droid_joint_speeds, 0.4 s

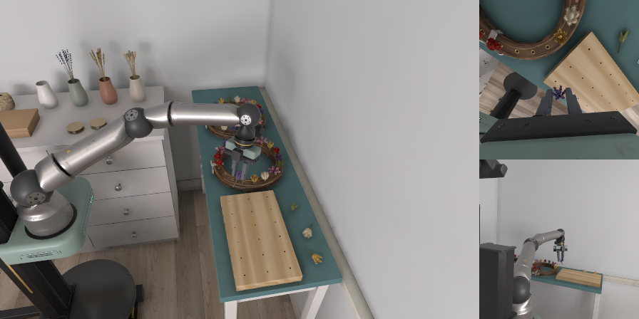R joints -24 68 -78 46 -124 -101 -71, 694 -12 146, -13 -14 -98, 74 -67 0, 25. Torso joints 439. Base. Camera 541 -793 928, 14 73 -67, 98 -17 2

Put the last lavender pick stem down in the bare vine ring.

[-0.20, -0.18, 0.04, 0.54, 0.33, 0.39, 0.24, 0.79, 0.000, 0.000, 0.000, 0.000]
